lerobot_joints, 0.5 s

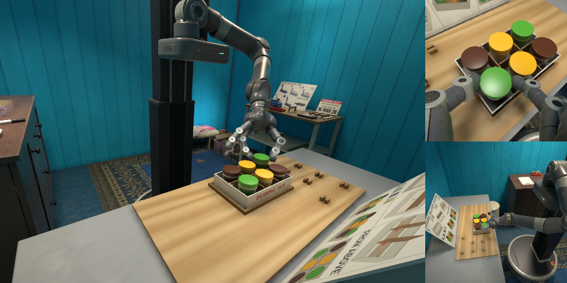R joints -80 101 -51 122 145 20 52, 546 -41 92, 56 -52 -64, -68 -73 0, 47, tips 0 -37 176, 30 111 167, 0 33 178, -30 111 168. Torso joints 924. Base. Camera 880 -559 341, -70 63 -34, 65 76 8
{"j1.pos": -79.9, "j2.pos": 101.3, "j3.pos": -51.2, "j4.pos": 121.9, "j5.pos": 145.1, "j6.pos": 20.5, "j7.pos": 51.7, "grip.pos": 31, "thumb_x.pos": 0.0, "thumb_y.pos": -36.7, "thumb_z.pos": 175.9, "index_x.pos": 30.3, "index_y.pos": 111.0, "index_z.pos": 166.9, "middle_x.pos": 0.0, "middle_y.pos": 33.4, "middle_z.pos": 177.9, "ring_x.pos": -30.3, "ring_y.pos": 110.7, "ring_z.pos": 168.0, "t1.pos": 923.7, "forward.pos": 0.0, "left.pos": 0.0, "turn_left.pos": 0.0}

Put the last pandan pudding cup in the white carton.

{"j1.pos": -79.6, "j2.pos": 102.1, "j3.pos": -50.5, "j4.pos": 121.0, "j5.pos": 146.8, "j6.pos": 20.0, "j7.pos": 50.9, "grip.pos": 31, "thumb_x.pos": 0.0, "thumb_y.pos": -37.7, "thumb_z.pos": 176.0, "index_x.pos": 30.3, "index_y.pos": 110.5, "index_z.pos": 166.9, "middle_x.pos": 0.0, "middle_y.pos": 34.5, "middle_z.pos": 177.8, "ring_x.pos": -30.3, "ring_y.pos": 110.6, "ring_z.pos": 168.1, "t1.pos": 923.6, "forward.pos": 0.2, "left.pos": 0.0, "turn_left.pos": 0.0}
